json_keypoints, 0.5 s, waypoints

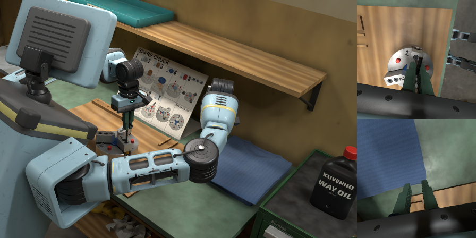R 601 -321 162, 0 -1 -100, -100 0 0, 22. L 420 -75 183, -1 -3 -100, -99 16 0, 6. Base. Camera -377 -901 893, 69 52 -50, 65 -75 11
{"right": {"points": [601.0, -320.5, 282.4, 621.6, -321.1, 162.4, 579.7, -321.3, 162.5]}, "left": {"points": [420.8, -71.9, 303.3, 407.6, -73.3, 183.3, 432.8, -77.5, 183.3]}, "base": [0.0, 0.0, 0.000]}

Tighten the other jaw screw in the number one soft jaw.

{"right": {"points": [600.9, -320.7, 282.1, 621.4, -321.3, 162.0, 579.6, -321.5, 162.2]}, "left": {"points": [421.4, -71.3, 301.9, 415.2, -63.1, 181.9, 420.2, -82.5, 182.0]}, "base": [-0.1, 0.2, 0.000]}
